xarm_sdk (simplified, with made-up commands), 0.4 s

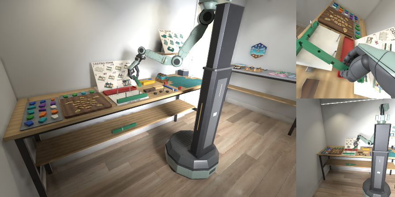R 419 489 133, -9 -17 -98, 26 95 -19, 16, tips 20 37 148, 30 73 150, 8 73 150, -13 51 68. Base. Camera -779 1112 488, 77 -50 -39, -54 -84 1
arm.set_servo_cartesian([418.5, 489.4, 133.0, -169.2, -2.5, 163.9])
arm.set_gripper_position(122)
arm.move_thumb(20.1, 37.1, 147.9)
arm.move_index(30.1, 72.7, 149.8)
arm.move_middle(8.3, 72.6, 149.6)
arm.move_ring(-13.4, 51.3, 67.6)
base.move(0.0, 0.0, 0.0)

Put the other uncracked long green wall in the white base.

arm.set_servo_cartesian([408.4, 511.6, 140.6, -170.0, -2.7, 147.2])
arm.set_gripper_position(13)
arm.move_thumb(22.7, 66.0, 137.3)
arm.move_index(27.9, 56.8, 144.4)
arm.move_middle(7.2, 56.9, 142.5)
arm.move_ring(-13.3, 50.9, 67.8)
